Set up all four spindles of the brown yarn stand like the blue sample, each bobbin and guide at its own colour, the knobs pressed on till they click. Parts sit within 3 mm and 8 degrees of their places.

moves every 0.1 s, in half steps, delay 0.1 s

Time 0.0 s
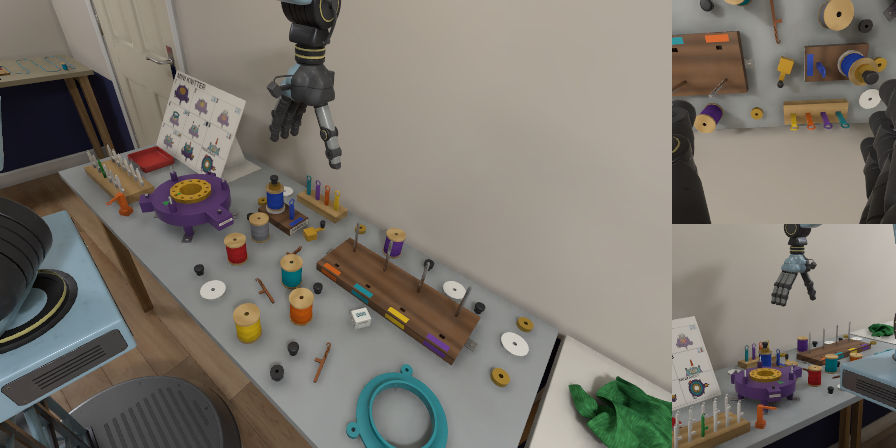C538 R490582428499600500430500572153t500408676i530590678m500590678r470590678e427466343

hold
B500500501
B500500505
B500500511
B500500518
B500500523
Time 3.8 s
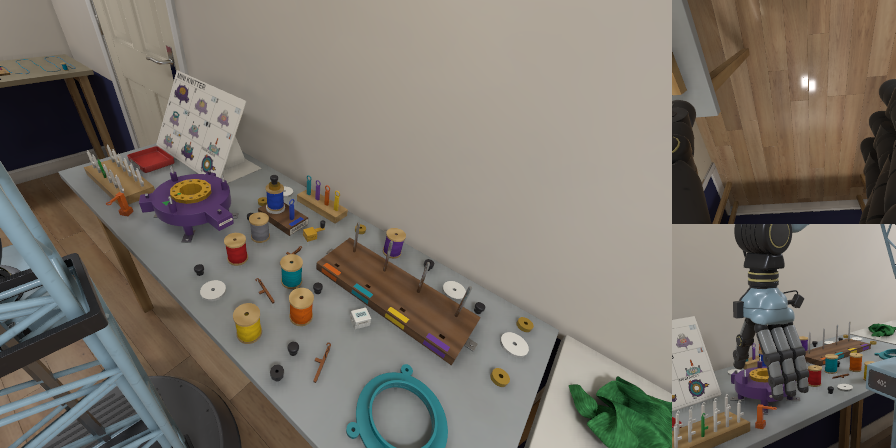C538 R264582430500600499428500431153t500408676i530590678m500590678r470590678e349466367

B500500553
B500500548
B500500543
R503500501 B500500538
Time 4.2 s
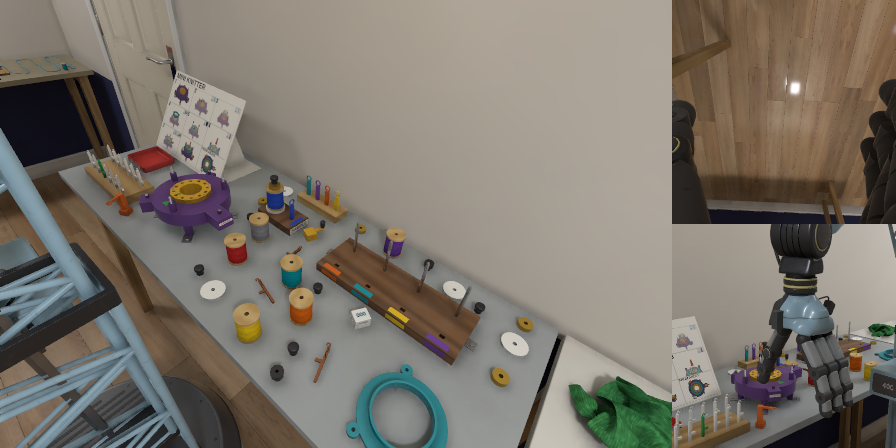C538 R246582410500600500440500420153t500408676i530590678m500590678r470590678e340466361

B500500532
R501500502 B500500526
B500500521
B500500516
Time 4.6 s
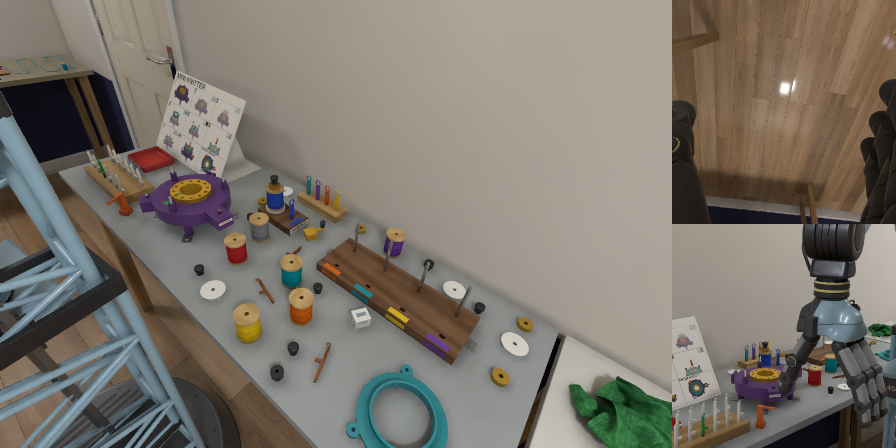C538 R239582399500600500447500415153t500408676i530590678m500590678r470590678e337466358

R501500502 B500500510
B499500503
B496500494
B491500484
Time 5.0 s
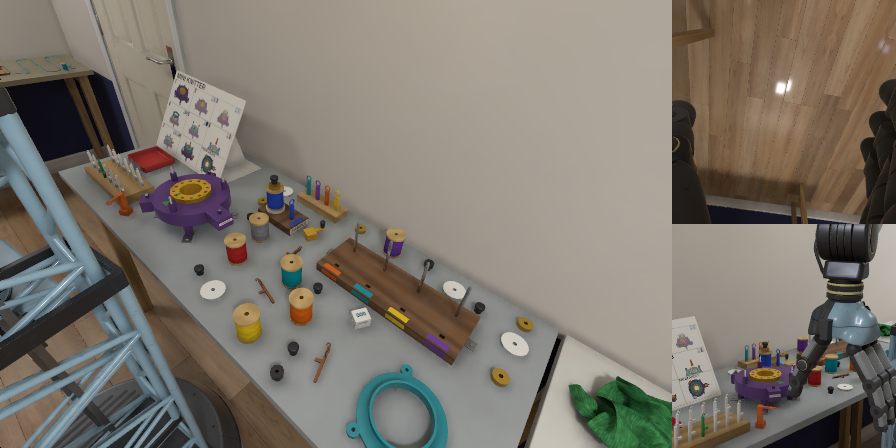C538 R237582396500600500449500414153t500408676i530590678m500590678r470590678e336466357

B484500472
R504498502 B477501462
B470501451
B465502443
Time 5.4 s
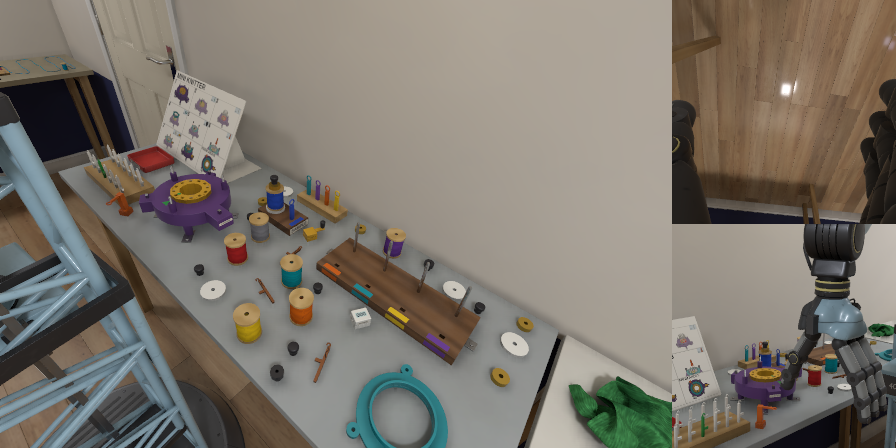C538 R247582402501600500444500417153t500408676i530590678m500590678r470590678e344466357

B460502436
R503500501 B457503430
B454503426
B452504422
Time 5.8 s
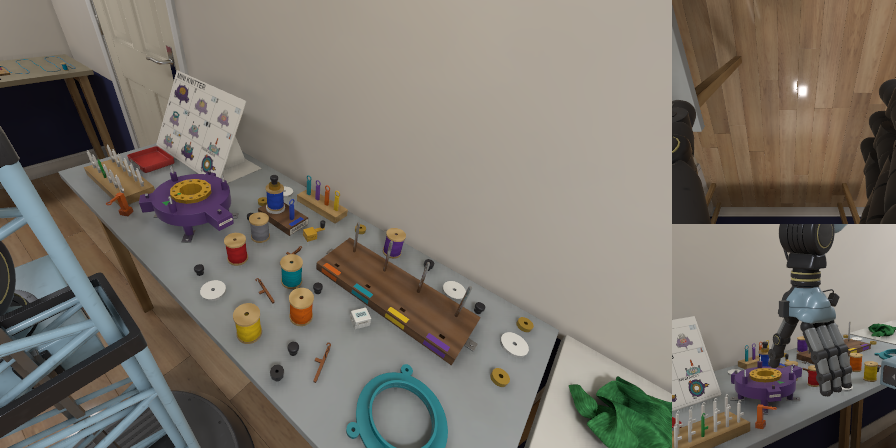C538 R283582416500600499428500430153t500408676i530590678m500590678r470590678e370466351

R500500500 B450504421
B450504420
B451504423
B453503425
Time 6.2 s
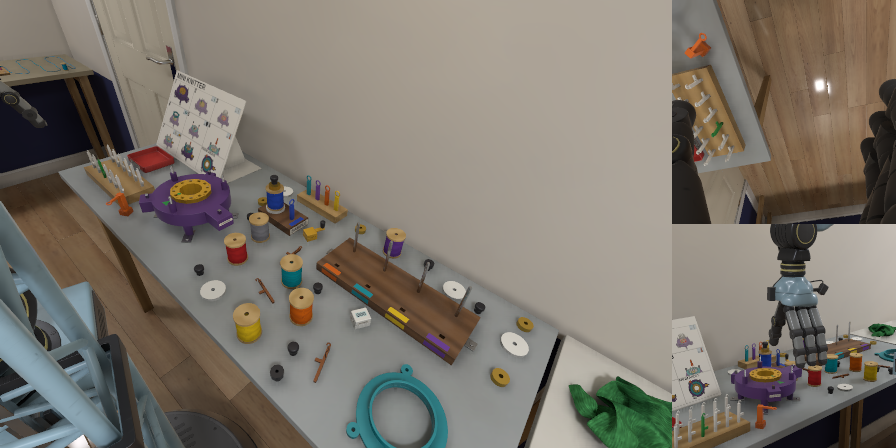C538 R324582422500600499414500448153t500408676i530590678m500590678r470590678e395466339

B456503431
B460503436
B464502442
R498500501 B469502452
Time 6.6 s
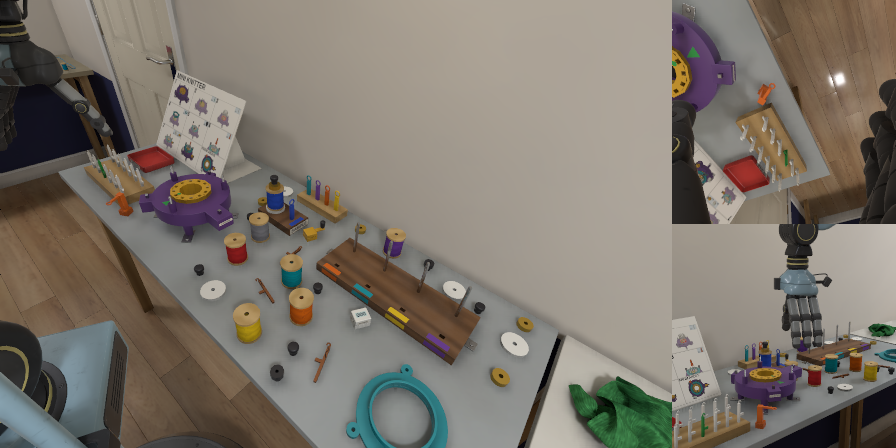C538 R360582420500600499406500466153t500408676i530590678m500590678r470590678e412466325

B475501462
R497500499 B482501471
B489501482
hold
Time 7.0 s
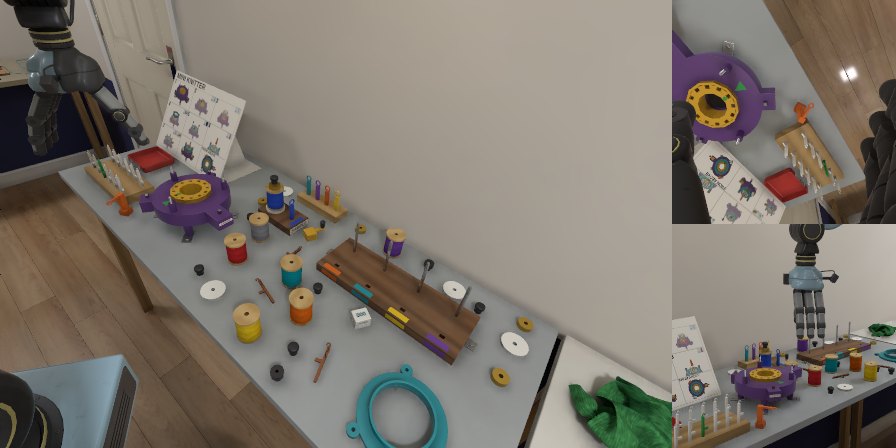C538 R376582416500600499403499475153t500408676i530590678m500590678r470590678e419466318

R498500501
hold
hold
B500500500
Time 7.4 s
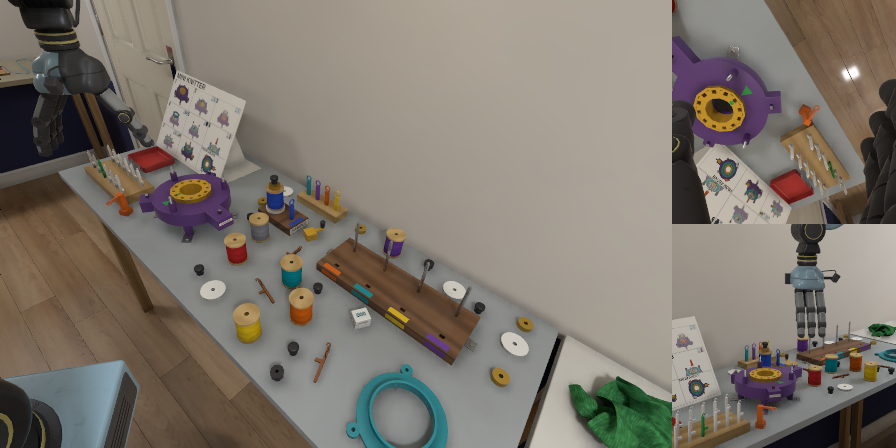C538 R378582415500600499403500476153t500408676i530590678m500590678r470590678e420466317

hold
R500502500e500494504
Re501486509
Re503478512
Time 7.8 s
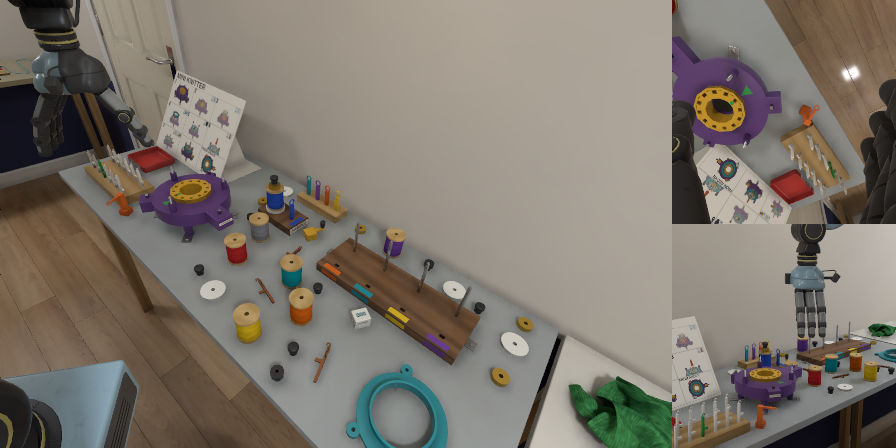C538 R378582415500600499403500476153t500408676i530590678m500590678r470590678e420464318

Re503472517
Re503468519
Re503466519
Re503468519
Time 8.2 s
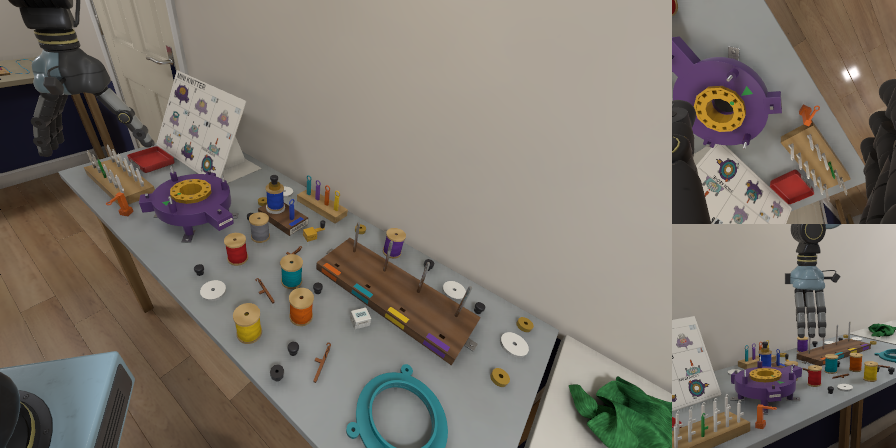C538 R378582415500600499403500476153t500408676i530590678m500590678r470590678e420460321

Re503468519
Re502470518
R500498500e501474516
Re502480511
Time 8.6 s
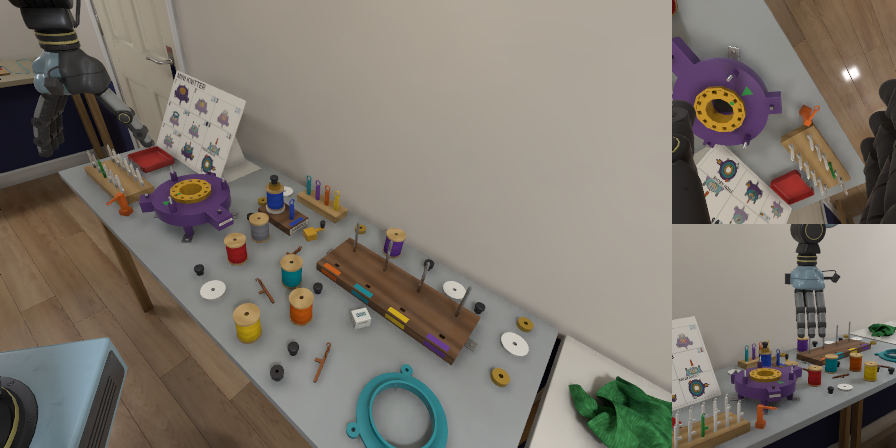C538 R378583415500600499403500476153t500408676i530590678m500590678r470590678e421454325

hold
hold
hold
hold
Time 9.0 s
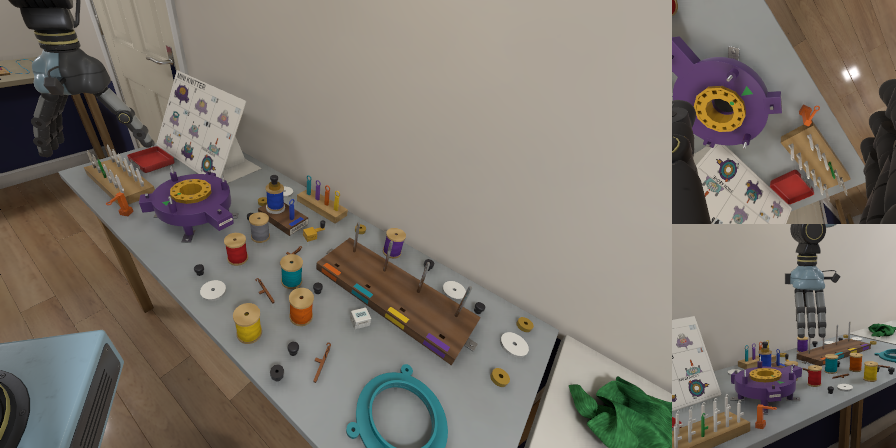C538 R378583415500600499403500476153t500408676i530590678m500590678r470590678e421451326

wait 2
Ri500502499r500502499
Ri500510495r500510495
Ri500520490r500520490
Ri500523487r500523487
Ri500525484r500525484
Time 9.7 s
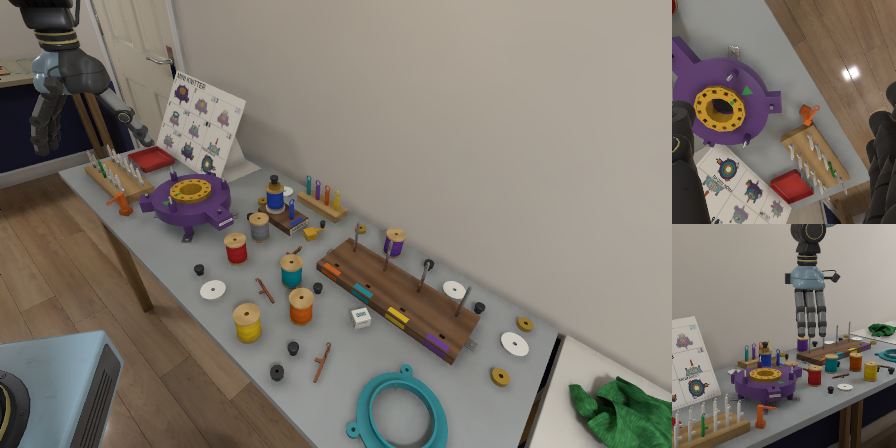C538 R378582415500600499403500476153t500408676i530604672m500590678r470604672e421451326

Ri500516489r500516489
Ri500511491r500511491
hold
hold
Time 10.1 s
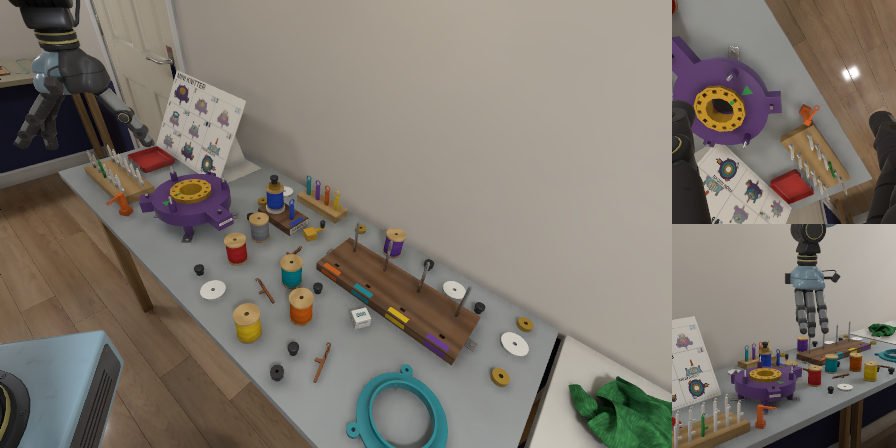C538 R378582415500600499403500476153t500407676i530623659m500590678r470623659e421451326

R510504508t500503500i500502498m500497500r500502498
R522510519t500507500m500494500
R544522536t500509500m500491500
R563530550t500510500m500490500
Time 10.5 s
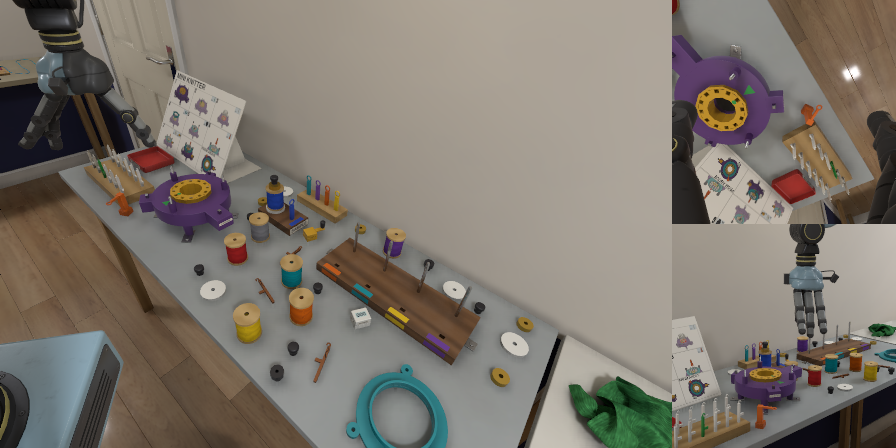C538 R380583417500600499403500476153t500410676i530622660m500587678r470622660e422452328

R578538564t500510499m500489499
R587542575t500509499m500489499
R593546576t500507500m500490500
R593546576t500506500m500490500
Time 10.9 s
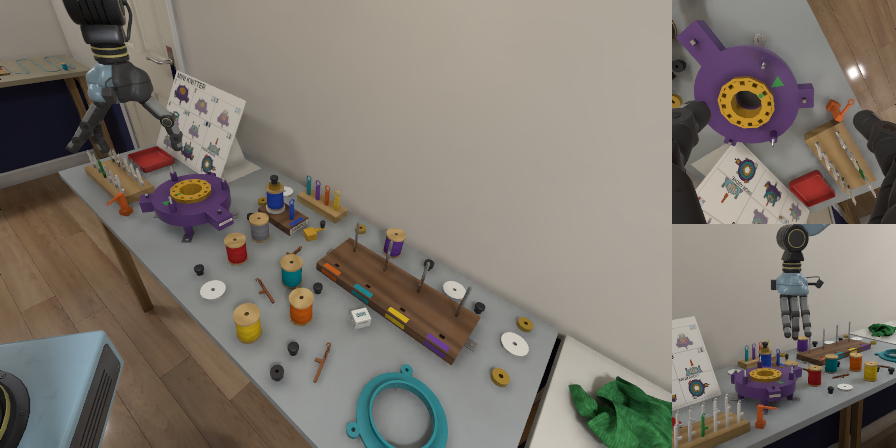C538 R397592431500600499403499476125t500424676i530621660m500572678r470621660e430460341

R593546576t500506500m500489500
R593546576t500507500m500488500
R593546576t500508499m500488500
R591544577t500508499m500488500
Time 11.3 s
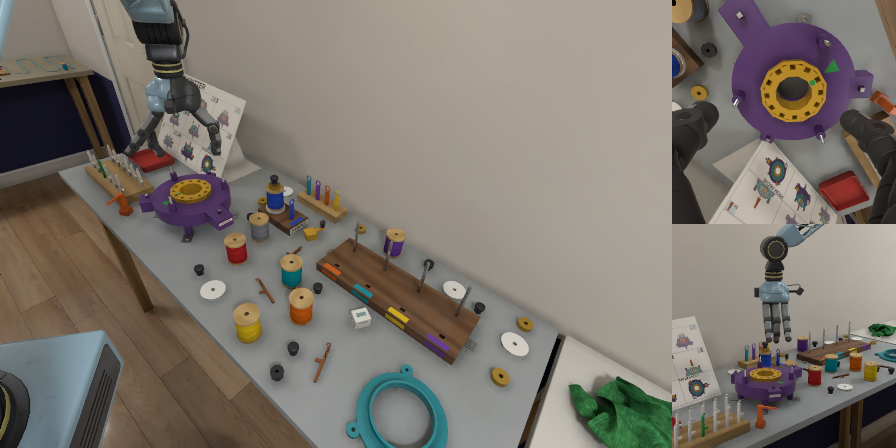C538 R414600444500600499403499476108t500429676i530621660m500561678r470621660e437468350

R591546577503500501500t500509500m500488499
R593546576t500509500m500488493
R593546576t500509500m500489488
R591544577t500510500m500495493
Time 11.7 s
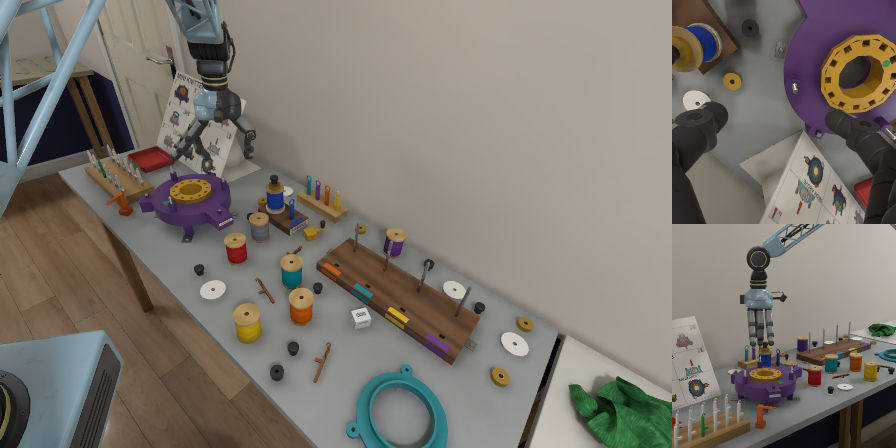C538 R433610460499600499403499476084t500438676i530621660m500546676r470621660e446481361

R591546577t500510500m500497494
R590548575502498499500t500510497
R585558571t500510492
R577568565t500511488
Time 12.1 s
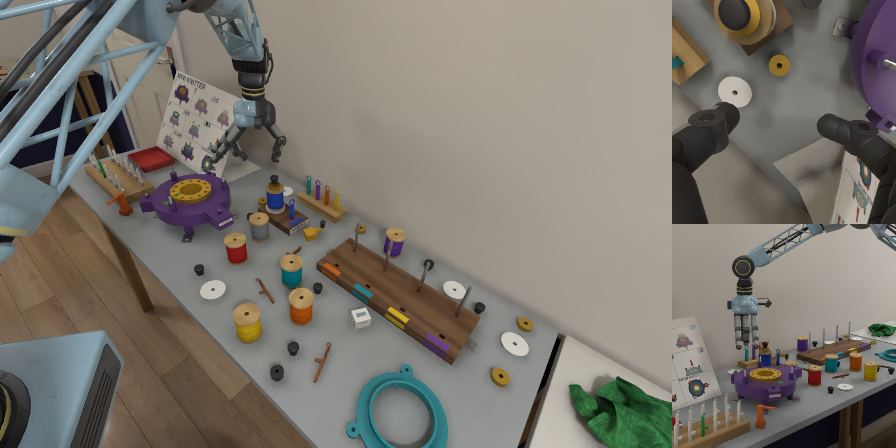C538 R451619475499600499403498476066t500449676i530621660m500538667r470621660e454498372

R562578553t500510499i500502498m500489496r500502498
R543578539t500500499i500503497m500500499r500503497
R524572523t500501496m500502500
R510558512t500505497i500502498m500495499r500502498
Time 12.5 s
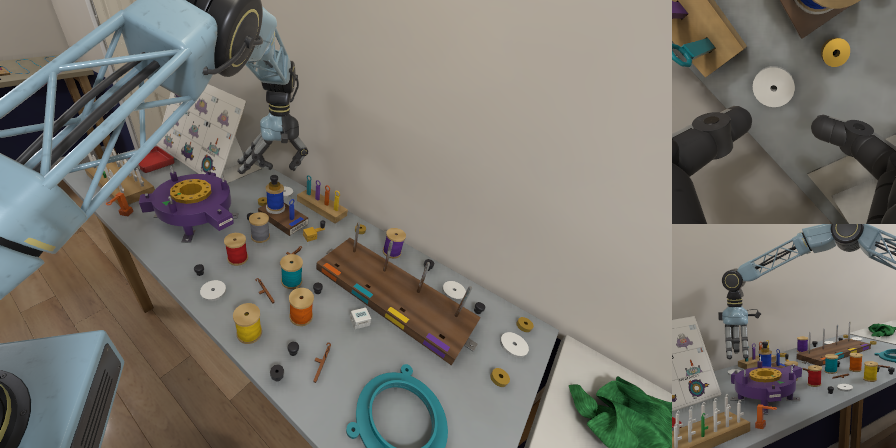C538 R466636487499600498403498476051t500460669i530621661m500534664r470621661e459521382

R503540505t500499498i500504496m500503501r500504496
R501524502t500499498i500505496r500505496
R500512500i500503497r500503497
Ri500505496r500505496
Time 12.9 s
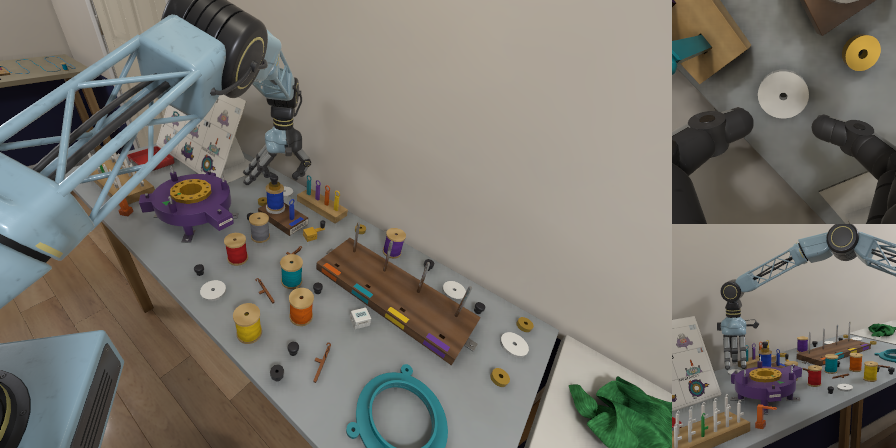C538 R466644488499600499403499476051t500461665i530620661m500536665r470620661e459524384

Rr500502498
Rt500499500i500502498
hold
R499504498
R499510498
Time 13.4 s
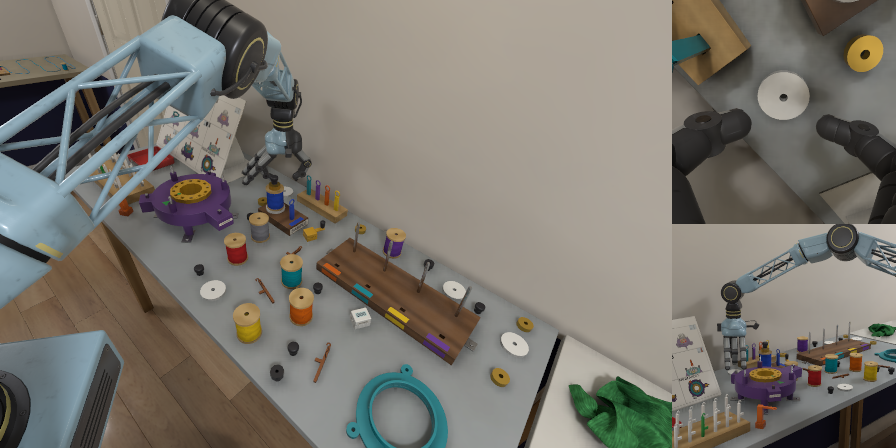C538 R466644488499600499403499476055t500460664i530624657m500538665r470624657e459524384

R499522498
R499532498498502501500
R499538498
R499538498
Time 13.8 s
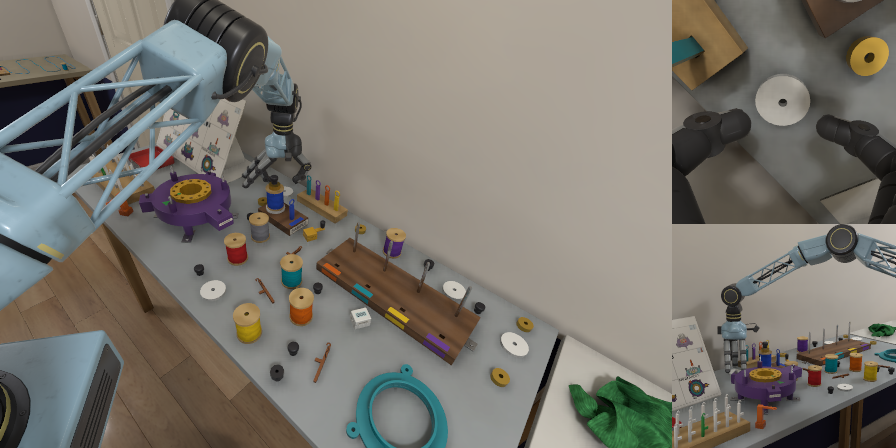C538 R466648487499600499403499476055t500460663i530625657m500538665r470624657e459527384

R500530500
R500524500
R500516500
R500510500
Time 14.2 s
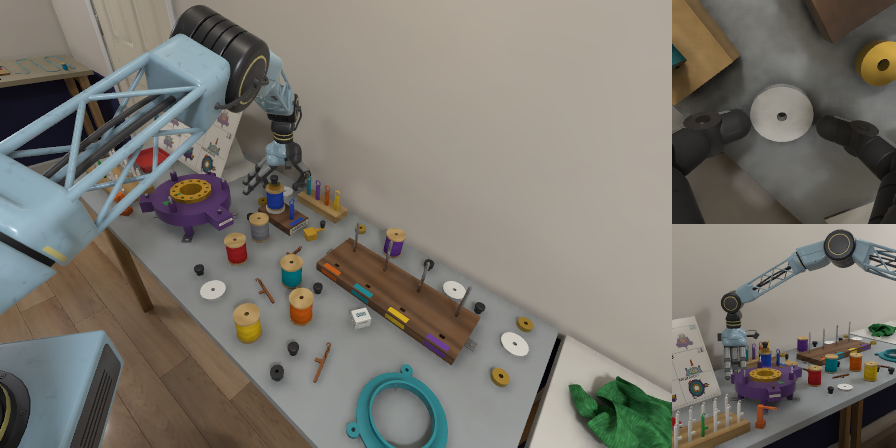C538 R466655487499600499403498476055t500460663i530625657m500538665r470624657e459531386

hold
R500502500
hold
hold
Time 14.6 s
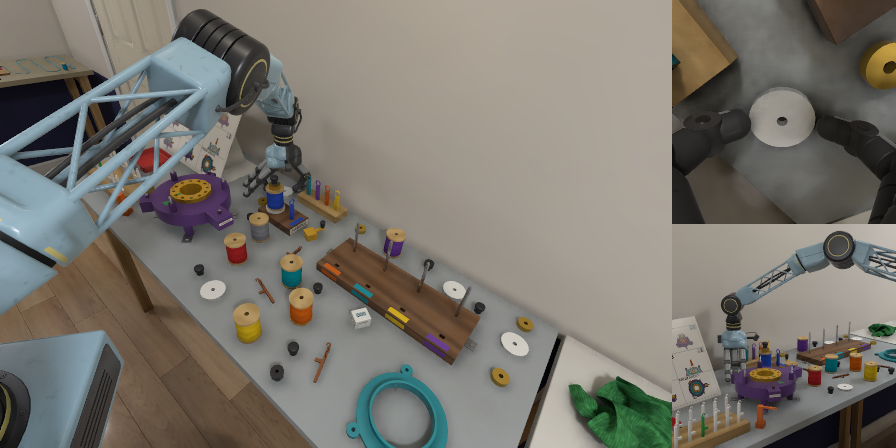C538 R466656487499600499403498476055t500460663i530625657m500538665r470624657e459532386

R500500500502498499500t500502497m500498497
R500502500t500505495m500495495
hold
Rm500496497
